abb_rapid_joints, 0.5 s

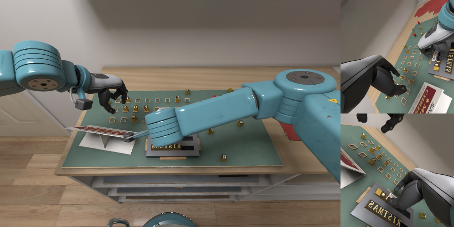R joints 85 9 -100 114 38 -97 109, 417 23 74, 2 0 -100, 100 -5 2, 15, tips 15 25 125, 15 65 126, 7 45 67. L joints 98 58 -93 127 64 -60 45, 456 166 168, 0 0 -100, -85 52 0, 19, tips 15 -23 125, 15 -70 126, 6 -44 74. Torso joints 311. Base. Head 0 52. Camera 142 0 520, 62 0 -78, 0 -100 0
T_ROB_R: MoveAbsJ [85.2,9.4,-99.8,113.7,38.4,-96.6,108.8], vmax, fine, tool0;
T_ROB_R: g_MoveTo 15.0;
T_ROB_R: Set_thumb [14.9,25.1,124.6];
T_ROB_R: Set_index [14.9,65.4,125.9];
T_ROB_R: Set_middle [6.8,44.9,66.9];
T_ROB_L: MoveAbsJ [98.0,58.5,-92.7,127.2,64.3,-59.6,44.6], vmax, fine, tool0;
T_ROB_L: g_MoveTo 18.8;
T_ROB_L: Set_thumb [14.9,-23.2,124.7];
T_ROB_L: Set_index [15.0,-70.4,125.5];
T_ROB_L: Set_middle [6.3,-43.7,73.9];
Set_torso [310.7];
Set_base [0.0,0.0,0.0];
Set_head [-0.1,51.6];

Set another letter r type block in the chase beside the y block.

T_ROB_R: MoveAbsJ [86.2,22.5,-95.2,110.2,43.6,-100.9,114.4], vmax, fine, tool0;
T_ROB_R: g_MoveTo 11.3;
T_ROB_R: Set_thumb [14.9,28.1,124.6];
T_ROB_R: Set_index [15.2,65.9,125.2];
T_ROB_R: Set_middle [5.8,42.7,73.7];
T_ROB_L: MoveAbsJ [97.7,54.8,-92.8,128.8,60.7,-62.5,51.0], vmax, fine, tool0;
T_ROB_L: Set_thumb [14.8,-23.3,124.7];
T_ROB_L: Set_index [14.8,-70.0,125.4];
T_ROB_L: Set_middle [6.2,-43.0,73.4];
Set_torso [309.6];
Set_base [0.0,0.1,0.0];
Set_head [-0.3,51.5];
